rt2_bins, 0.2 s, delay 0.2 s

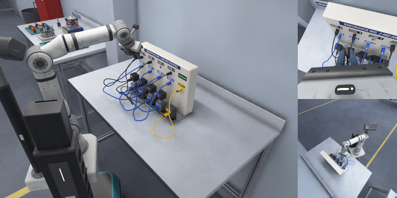R 249 -401 293, 45 -36 -82, -62 -78 0, 14. Base. Camera -869 -287 811, 80 -13 -58, -16 -99 0

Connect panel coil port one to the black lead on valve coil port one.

0 118 106 111 127 128 103 255 128 128 128
